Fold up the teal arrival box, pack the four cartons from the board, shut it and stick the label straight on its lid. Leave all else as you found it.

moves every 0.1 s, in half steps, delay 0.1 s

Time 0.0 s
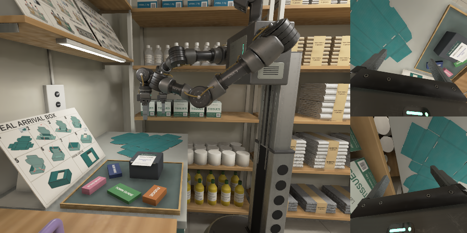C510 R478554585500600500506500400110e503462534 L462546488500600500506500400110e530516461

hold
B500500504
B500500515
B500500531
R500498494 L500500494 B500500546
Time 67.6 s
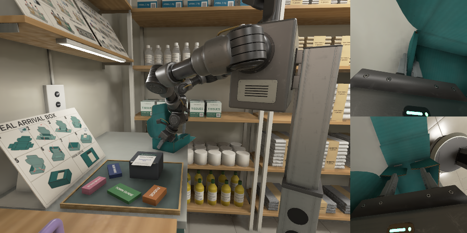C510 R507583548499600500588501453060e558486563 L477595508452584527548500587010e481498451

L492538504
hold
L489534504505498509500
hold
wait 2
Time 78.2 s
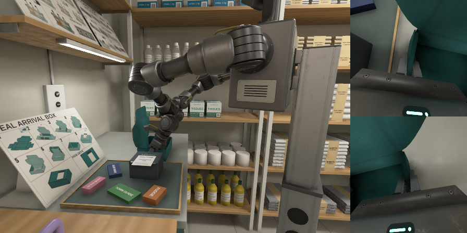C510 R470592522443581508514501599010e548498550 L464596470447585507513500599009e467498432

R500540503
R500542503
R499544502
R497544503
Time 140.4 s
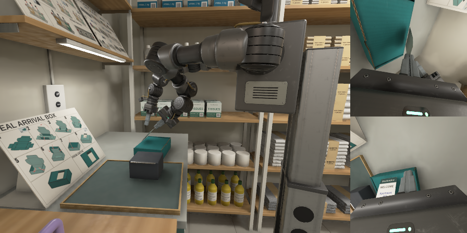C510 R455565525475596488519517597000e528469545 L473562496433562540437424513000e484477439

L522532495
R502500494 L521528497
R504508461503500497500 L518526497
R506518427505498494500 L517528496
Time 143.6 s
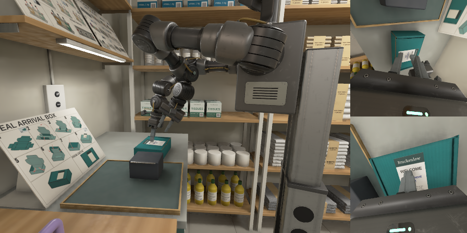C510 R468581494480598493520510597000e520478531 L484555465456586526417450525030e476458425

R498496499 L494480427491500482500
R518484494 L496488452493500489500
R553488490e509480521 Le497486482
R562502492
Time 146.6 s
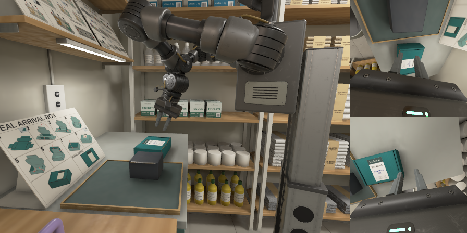C510 R481550535480598503519501598030e542451558 L483551452466592520412461528030e469451407

hold
hold
hold
hold
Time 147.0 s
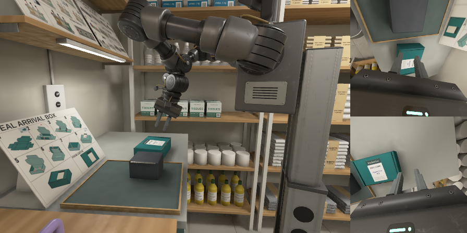C510 R481549536480598504519500598030e543450558 L483551452466592520412461528030e469451407

hold
R501500498
R501500498
hold
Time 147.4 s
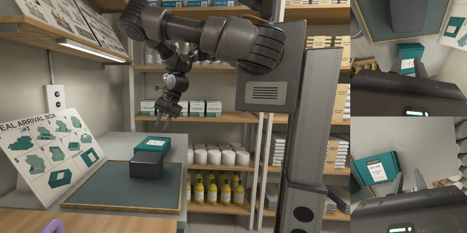C510 R481549536480598504520500598030e542450558 L483551452466592520412461528030e469451407

hold
hold
hold
hold
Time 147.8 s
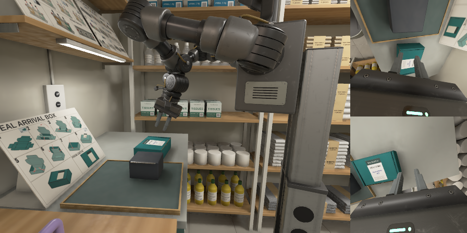C510 R481549536480598504520500598030e543450558 L483551452466592520412461528030e469451407

hold
hold
hold
hold
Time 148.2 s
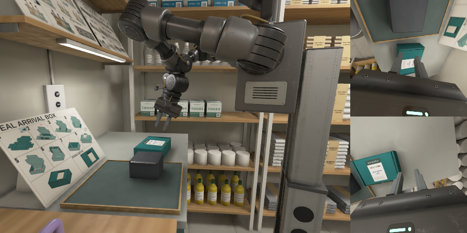C510 R481549536480598504520500598030e543450558 L483551452466592520412461528030e469451407

done
